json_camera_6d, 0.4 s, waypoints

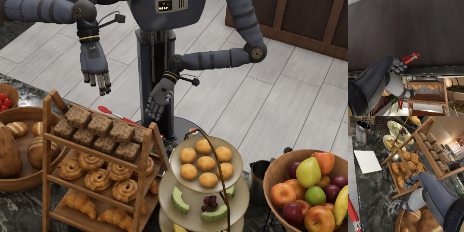R -217 -95 1413, -1 70 71, 30 68 -67, 42, tips 15 18 125, 23 75 125, 6 75 125, -10 40 66, -21 39 59. L -46 -23 1722, -10 54 -84, 49 -71 -51, 71, tips 15 -4 125, 21 -89 125, 4 -89 125, -12 -90 122, -28 -92 108. Camera 1249, 1 -70 -71
{"right": {"position": [-0.217, -0.095, 1.413], "rotation": [0.955, -0.202, 0.216, 0.295, 0.681, -0.671], "gripper": 0.042, "thumb": [0.015, 0.018, 0.125], "index": [0.023, 0.075, 0.125], "middle": [0.006, 0.075, 0.125], "ring": [-0.010, 0.040, 0.066], "little": [-0.021, 0.039, 0.059]}, "left": {"position": [-0.046, -0.023, 1.722], "rotation": [0.866, 0.462, 0.190, 0.490, -0.707, -0.510], "gripper": 0.071, "thumb": [0.015, -0.004, 0.125], "index": [0.021, -0.089, 0.125], "middle": [0.004, -0.089, 0.125], "ring": [-0.012, -0.090, 0.122], "little": [-0.028, -0.092, 0.108]}}

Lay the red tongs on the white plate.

{"right": {"position": [-0.217, -0.094, 1.413], "rotation": [0.955, -0.203, 0.215, 0.296, 0.680, -0.671], "gripper": 0.043, "thumb": [0.015, 0.018, 0.124], "index": [0.023, 0.075, 0.125], "middle": [0.006, 0.075, 0.125], "ring": [-0.010, 0.040, 0.065], "little": [-0.022, 0.039, 0.059]}, "left": {"position": [-0.145, 0.014, 1.777], "rotation": [0.900, 0.434, -0.045, 0.329, -0.742, -0.584], "gripper": 0.071, "thumb": [0.015, -0.003, 0.124], "index": [0.021, -0.090, 0.125], "middle": [0.004, -0.089, 0.125], "ring": [-0.012, -0.090, 0.122], "little": [-0.028, -0.092, 0.108]}}
